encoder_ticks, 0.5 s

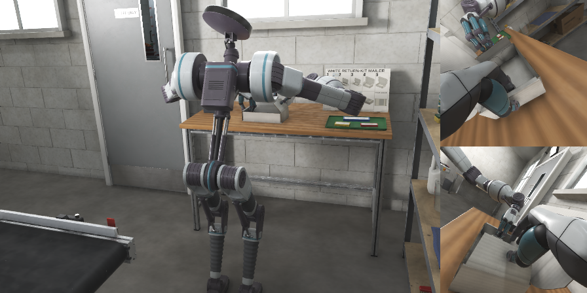R joints 84 50 -56 95 125 -48 -61, 749 -100 954, 10 54 -83, 17 82 55, 27, tips 21 35 152, 30 82 155, 6 82 154. L joints 93 40 -65 85 102 -73 -58, 759 117 865, -1 -4 -100, 8 100 -4, 7, tips 22 -44 152, 30 -71 154, 6 -71 154. Torso joints 413. Base. Camera -1723 -640 1519, 88 34 -33, 35 -94 -5
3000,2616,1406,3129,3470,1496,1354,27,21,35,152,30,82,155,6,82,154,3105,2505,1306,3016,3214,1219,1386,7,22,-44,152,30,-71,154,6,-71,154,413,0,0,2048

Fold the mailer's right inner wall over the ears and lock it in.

2865,2599,1536,3072,3635,1442,1153,28,22,33,153,30,82,154,6,82,154,3103,2503,1303,3013,3212,1219,1386,0,23,-67,143,29,-56,148,7,-60,149,414,0,0,2048
